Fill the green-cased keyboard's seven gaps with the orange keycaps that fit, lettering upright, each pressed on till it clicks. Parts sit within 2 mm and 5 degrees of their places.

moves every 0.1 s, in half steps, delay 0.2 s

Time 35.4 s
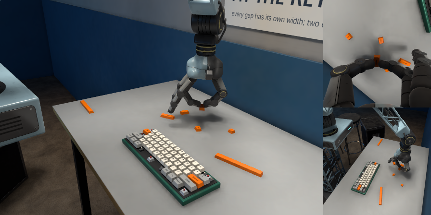C526 R534594448500600500400500505007t500483658i530601674m500513660r470595676e491442383

R488494378498472501500
R488496378498472501500i500498501
R488498378500472503500e474490407
R488498378500472503500e472494407
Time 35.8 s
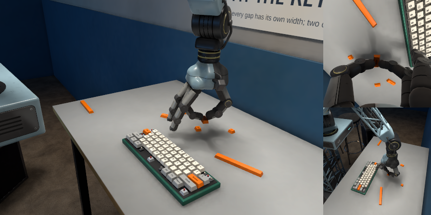C526 R532593424501600500401501486007t500483658i530598675m500513660r470595676e485435365

R489502377500472500500e468494412
R489506379500472500500
R488510392500474500500
R491514403498478501500
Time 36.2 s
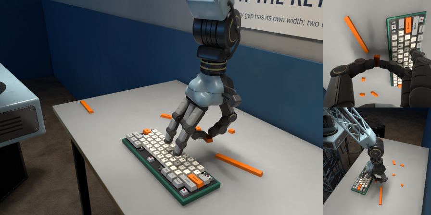C526 R529592398500600500406500466007t500483658i530597676m500513660r470595676e479433345

R493518423498484501500
R494522445498488501500e496518454
R496522468499492498500e503522460
R498520484e508520474
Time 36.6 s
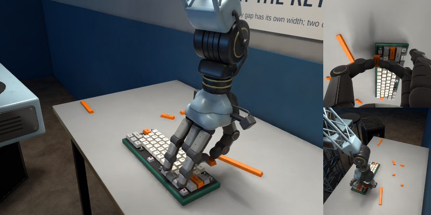C526 R527596376500600501414500449007t500483658i530597676m500513660r470595676e474434331

R499514496
R500508500
hold
hold
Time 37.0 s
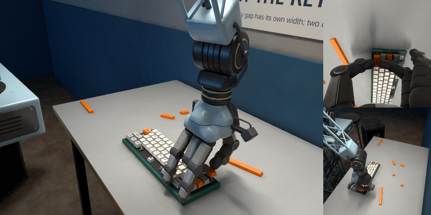C526 R527600373500600500415500447007t500483658i530597676m500513660r470595676e475438325

hold
R498504501
R500508503
R500510503
R498510501
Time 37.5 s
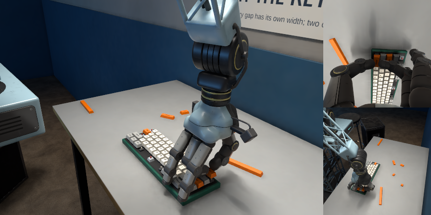C526 R527600373500600500415500447007t500483658i530597676m500513660r470595676e475438325

R497510500
R500508500
hold
hold
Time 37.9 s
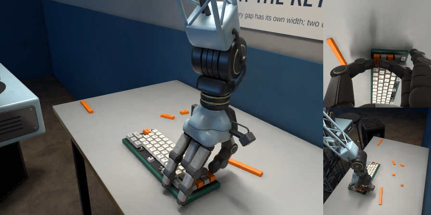C526 R526602373500600500415500447007t500483658i530597676m500513660r470595676e477440326

hold
Rt500502499m500497499
R500500500t500501500m500499500
Rt500499500m500501500
R500498500
R500496500t500498500m500502500
R500494500t500498500i500502499m500503500r500502499
R500494500i500515492m500503500r500515492
Ri500520487r500522487
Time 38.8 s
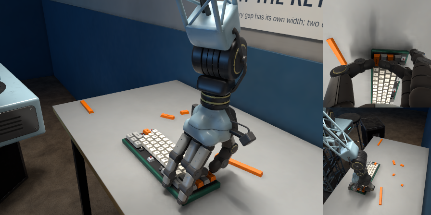C526 R527602373500600500415500447009t500482658i530597676m500514660r470595676e477439326

Ri500519487r500522486
Ri500510492r500514490
Rt500503500i500512490m500499501r500510492
R500500497501500502500t500506500m500496501
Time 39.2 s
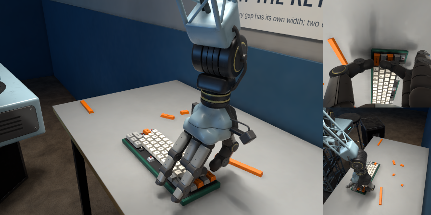C526 R527601373500600500415500447013t500481658i530613667m500516660r470615665e476439326

Rm500495500
Rt500505500m500495500
R500500500t500504500m500494500
R500504500t500504500m500495500r500501499
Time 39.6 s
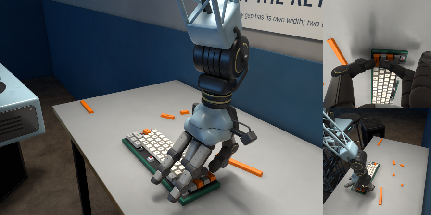C526 R527601372500600501415500447006t500485658i530621660m500514660r470624658e476440325

R500508500t500504500m500496500
R500512500t500501499m500496498
R498514501t500505496i500499500m500490494r500498502
R497516500t500510493i500496503m500482489r500495504
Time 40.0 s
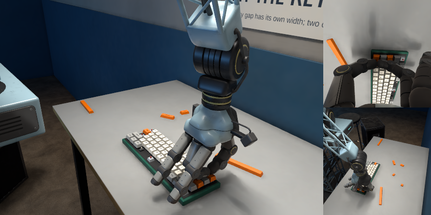C526 R527602372500600501415500447000t500489658i530622660m500509661r470624658e477440325

R499518498t500512493i500493505m500480487r500491507
R500516500i500494504r500491507
R500514500498500501500i500496503m500480489r500494504
R499514498r500498502
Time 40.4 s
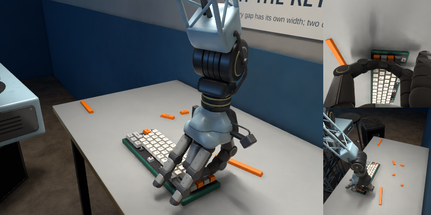C526 R527603373500600501415500447000t500490655i530614666m500507658r470616664e478440325

Ri500501499m500481490
R499512498
R499500498t500505497i500505496m500489494r500505497
R500484503500502500500t500495501i500510493m500502500r500510493
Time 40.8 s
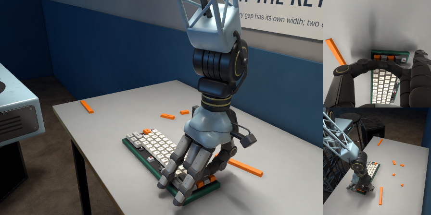C526 R527603373500600500415500447000t500490655i530608670m500507657r470608670e478440326

R506462515500512500500t500489502i500519486m500512502
R514448532500524500500t500489502m500513502
R524452557500538500500i500510491r500505496
R533464575500550500500i500505496r500505496
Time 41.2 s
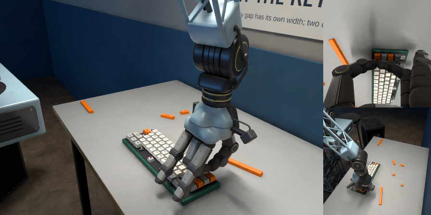C526 R527599374500600500413500450000t500486656i530612667m500510658r470615665e476438327

R538476586501558502500i500505496r500505496
R540482592500562500500i500505496r500505495
R541490597500564500500i500504496r500505496
R542496598500566500500r500504496
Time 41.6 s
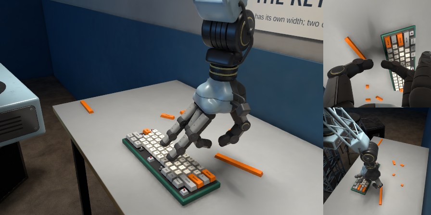C526 R534591388500600500402500483018t500478657i530621661m500520660r470620661e477434338

R541504597500566500500i500502498
R541510594500566500500i500504496r500505496
R541518597500564500500e537528582
R538524593499562498500e535532581
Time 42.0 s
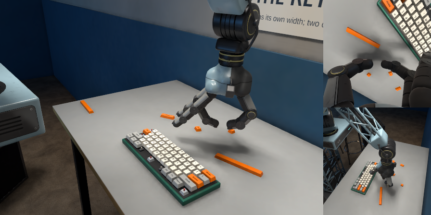C526 R542590409499600500405499531019t500478658i530621660m500520660r470621660e485436356

R536530583499558498500r500501499
R530536572499550498500
R522540551502534499500
R514542532502522499500
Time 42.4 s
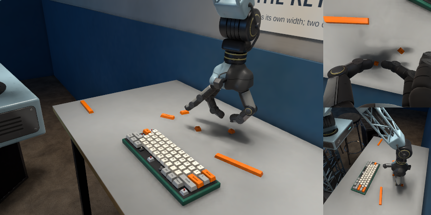C526 R551595428499600500429500571019t500478658i530622659m500520660r470625656e492443374

R505534514
R502524506500504497500
R500514500
R500506500
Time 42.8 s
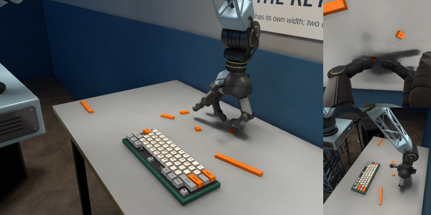C526 R554603437499600500444500583019t500478658i530622659m500520660r470625657e497449383

R500502500
hold
hold
R506500495500496500500
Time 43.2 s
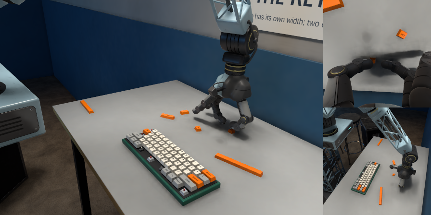C526 R554605437500600500444500583019t500478658i530622659m500520660r470625657e498450384

R512500493500492500500
R515500494500490500500
R512500496500492500500
hold
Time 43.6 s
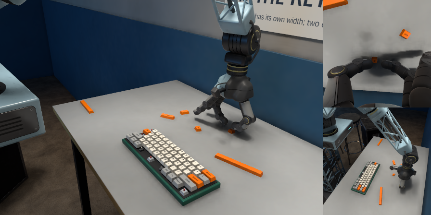C526 R556605436500600500441500581019t500478658i530622659m500520660r470625657e498451383

R502500499500498500500
hold
hold
R502508499500504500500
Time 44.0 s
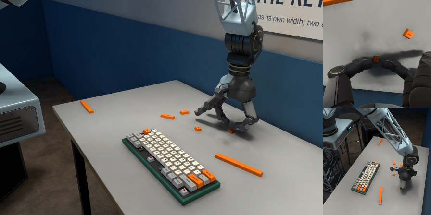C526 R557605436500600500439500579019t500478658i530622659m500520660r470625657e499452382

R502516499500508500500
R502522499
R500520500
R498514501
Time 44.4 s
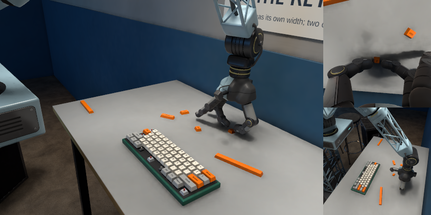C526 R558608435500600500441500581019t500478658i530622659m500520660r470625657e500453382

R498510501
hold
hold
R499494498t500501500i500503497m500499500
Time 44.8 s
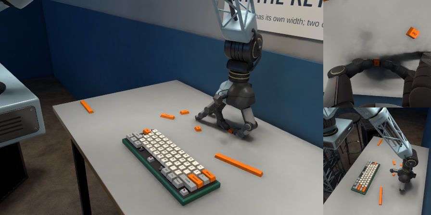C526 R557610435500600500441500581019t500478657i530622659m500520660r470625657e501455383

R497488500t500505500m500496500
hold
Ri500503497m500496500
Rt500503500m500496500
R500498500t500503500m500496500
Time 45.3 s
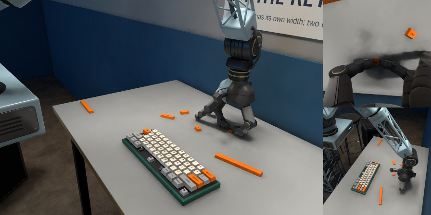C526 R557609435500600500441500581013t500481657i530621660m500517660r470625657e500454383

Rt500503500m500496500
Rt500499500m500499500
Rt500501499i500503497m500497498r500498502
Rt500502498i500499501m500494497r500493506
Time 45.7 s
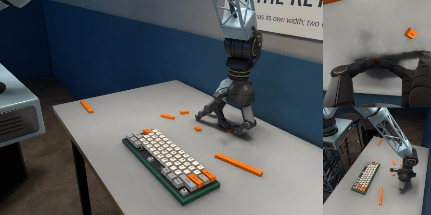C526 R557609435500600500441500581008t500483658i530621661m500514660r470625657e500453383

Rt500503498i500495504m500494497
Rt500504498i500493506m500493497r500492506
Ri500492506r500492506
Ri500493505r500492506
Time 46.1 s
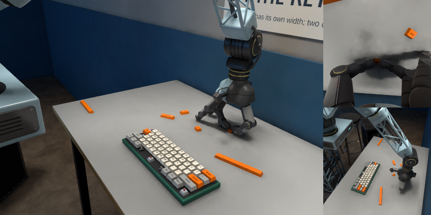C526 R557609435500600500441500581008t500483658i530618663m500513660r470620661e500453383

Rr500492505
Ri500497502r500492505
Rr500492505
R499500498r500492505
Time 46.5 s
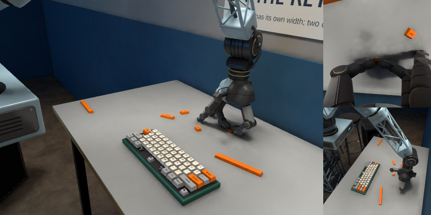C526 R557609436500600500441500581007t500483658i530610669m500513660r470611668e500453383

R493492498499506498500
R483482497499514498500r500492504
R465476496497526500500
R446476495497538500500r500495502
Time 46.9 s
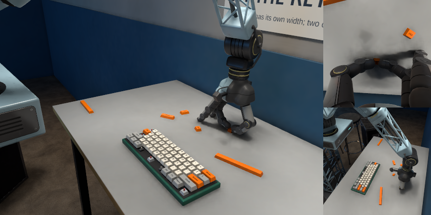C526 R556608435499600501443499582007t500483658i530607671m500513660r470605671e500453382

R431476491500550500500r500495502
R417478489500560500500
R409480487498566501500
R403480489498570501500
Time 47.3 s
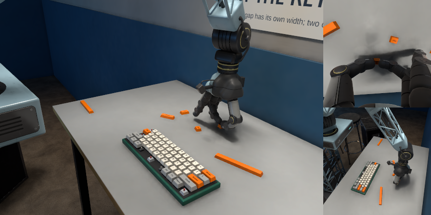C526 R546603434500600500467500594007t500483658i530606672m500513660r470597675e492443386

R402482488498572501500
R401484486501572502500
R402488488501572502500
R403490486498570501500
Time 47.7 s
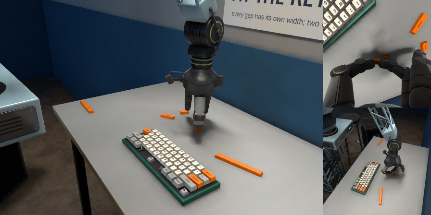C526 R529599432500600500511500599007t500483658i530606672m500513660r470595676e478431394

R410494489498566501500
R420498492500558503500
R437502492500546503500
R452506493498536501500
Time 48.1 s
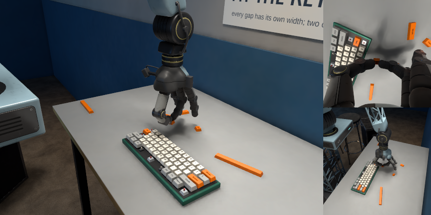C526 R506597429501600500564499577007t500483658i530606672m500513660r470595676e464423401

R466510495498524501500
R479512498500514500500
R492508499501506502500
R497504500
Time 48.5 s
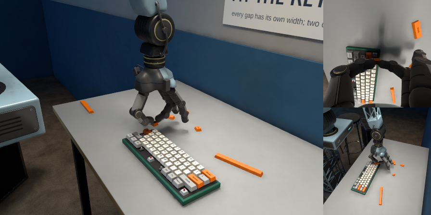C526 R495598428500600500583500555007t500483658i530606672m500513660r470595676e458421405

hold
hold
hold
R500504503
